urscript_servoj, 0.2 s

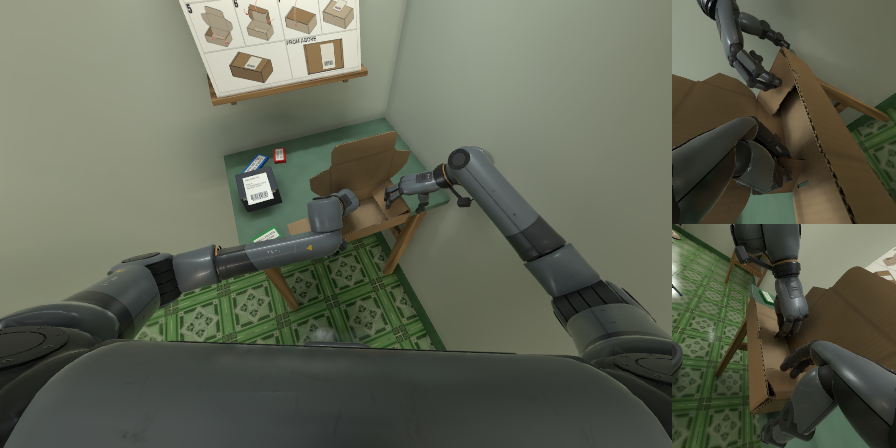R joints 22 43 -24 95 81 -71 -54, 548 -190 864, 1 7 -100, 21 98 7, 76, tips 17 1 123, 28 93 125, 6 93 124, -13 40 67. L joints 32 32 -68 102 -1 -59 27, 540 5 839, 37 29 -88, -66 76 -2, 0, tips 15 -42 123, 24 -56 124, 6 -53 124, -14 -43 57. Torso joints 706. Base. Head 2 58. Camera 114 3 1446, 53 2 -85, 3 -100 0
servoj([0.3878, 0.7571, -0.4220, 1.6561, 1.4197, -1.2394, -0.9417]) # right
rq_move(54) # right
set_thumb([0.017, 0.001, 0.123]) # right
set_index([0.028, 0.093, 0.125]) # right
set_middle([0.006, 0.093, 0.124]) # right
set_ring([-0.013, 0.040, 0.067]) # right
servoj([0.5547, 0.5572, -1.1943, 1.7729, -0.0232, -1.0264, 0.4769]) # left
rq_move(255) # left
set_thumb([0.015, -0.042, 0.123]) # left
set_index([0.024, -0.056, 0.124]) # left
set_middle([0.006, -0.053, 0.124]) # left
set_ring([-0.014, -0.043, 0.057]) # left
set_torso([0.706])
set_base([0.000, 0.000, 0.0000])
set_head([0.0318, 1.0156])

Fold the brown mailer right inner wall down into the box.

servoj([0.5088, 0.7206, -0.4634, 1.4881, 1.4889, -1.3451, -1.1242]) # right
rq_move(57) # right
set_thumb([0.016, 0.000, 0.124]) # right
set_index([0.028, 0.092, 0.125]) # right
set_middle([0.006, 0.090, 0.125]) # right
servoj([0.5548, 0.5486, -1.2031, 1.7324, -0.0058, -1.0009, 0.4734]) # left
set_thumb([0.020, -0.072, 0.108]) # left
set_index([0.023, -0.040, 0.117]) # left
set_middle([0.006, -0.037, 0.116]) # left
set_ring([-0.013, -0.042, 0.057]) # left
set_torso([0.705])
set_base([0.000, 0.000, -0.0001])
set_head([0.0299, 1.0146])
